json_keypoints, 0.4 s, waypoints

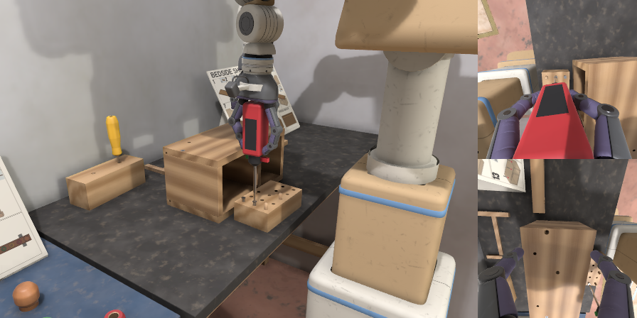R 411 -115 203, 0 1 -100, -100 1 0, 110, tips 0 -63 146, 0 63 147. L 271 112 184, 2 3 -100, 100 -4 2, 34, tips 0 23 144, 0 -28 145. Base. Camera -105 731 430, 52 -78 -36, -83 -55 0
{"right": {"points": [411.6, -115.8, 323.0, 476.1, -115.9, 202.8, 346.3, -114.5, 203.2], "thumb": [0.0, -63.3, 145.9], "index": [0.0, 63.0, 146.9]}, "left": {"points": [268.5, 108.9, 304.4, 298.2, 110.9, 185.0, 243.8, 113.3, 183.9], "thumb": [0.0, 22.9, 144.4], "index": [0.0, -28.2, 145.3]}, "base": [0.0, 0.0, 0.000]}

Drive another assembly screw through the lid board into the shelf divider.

{"right": {"points": [412.1, -115.8, 322.7, 476.6, -115.9, 202.5, 346.8, -114.5, 203.0], "thumb": [0.0, -63.1, 146.0], "index": [0.0, 63.4, 146.8]}, "left": {"points": [268.6, 109.1, 302.6, 290.7, 111.4, 183.1, 251.5, 113.2, 182.3], "thumb": [0.0, -20.5, 115.9], "index": [0.0, 32.8, 99.3]}, "base": [0.0, -0.1, 0.000]}
